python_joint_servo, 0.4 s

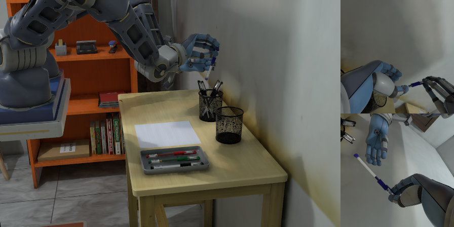R joints 59 55 53 127 -52 -60 -72, 752 -148 291, 98 -3 -20, 14 83 55, 4, tips 13 32 104, 18 48 105, 3 49 105, -11 44 102. L joints 24 62 33 111 122 67 -82, 749 -53 241, 7 -97 23, -99 -4 12, 25, tips 13 -21 105, 18 -58 105, 3 -58 105, -10 -58 102. Torso joints 513. Camera 428 -1311 557, 15 92 -36, 99 -17 -1
right.servo_j([1.029, 0.952, 0.926, 2.220, -0.903, -1.053, -1.249])
right.gripper.move(0.004)
right.move_thumb(0.013, 0.032, 0.104)
right.move_index(0.018, 0.048, 0.105)
right.move_middle(0.003, 0.049, 0.105)
right.move_ring(-0.011, 0.044, 0.102)
left.servo_j([0.424, 1.074, 0.573, 1.943, 2.127, 1.165, -1.438])
left.gripper.move(0.025)
left.move_thumb(0.013, -0.021, 0.105)
left.move_index(0.018, -0.058, 0.105)
left.move_middle(0.003, -0.058, 0.105)
left.move_ring(-0.010, -0.058, 0.102)
torso.move(0.513)

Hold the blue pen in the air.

right.gripper.move(0.000)
right.move_thumb(0.015, 0.044, 0.100)
right.move_index(0.017, 0.041, 0.102)
right.move_middle(0.003, 0.044, 0.103)
right.move_ring(-0.011, 0.043, 0.102)
left.servo_j([0.382, 1.071, 0.584, 1.917, 2.151, 1.145, -1.455])
left.gripper.move(0.024)
left.move_index(0.018, -0.057, 0.106)
left.move_ring(-0.011, -0.058, 0.102)
